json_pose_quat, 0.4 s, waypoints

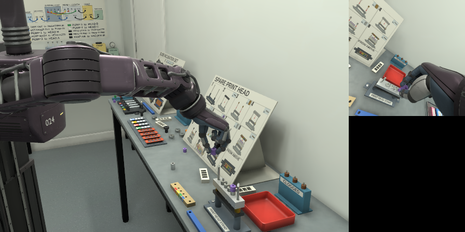R 552 -24 207, 0 0 -100, 95 31 0, 6, tips 12 28 104, 20 45 105, 5 48 105, -8 36 47, -18 35 42. Base. Camera 603 -789 559, -18 93 -33, 98 18 -3
{"arm": {"position": [0.552, -0.024, 0.207], "rotation": [0.001, -0.588, -0.809, 0.001], "gripper": 0.006, "thumb": [0.012, 0.028, 0.104], "index": [0.020, 0.045, 0.105], "middle": [0.005, 0.048, 0.105], "ring": [-0.008, 0.036, 0.047], "little": [-0.018, 0.035, 0.042]}, "base": [0.000, 0.000, 0.000]}

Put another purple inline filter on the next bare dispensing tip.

{"arm": {"position": [0.584, -0.025, 0.170], "rotation": [-0.002, -0.451, -0.893, -0.002], "gripper": 0.000, "thumb": [0.013, 0.038, 0.101], "index": [0.019, 0.040, 0.104], "middle": [0.005, 0.043, 0.103], "ring": [-0.008, 0.035, 0.047]}}
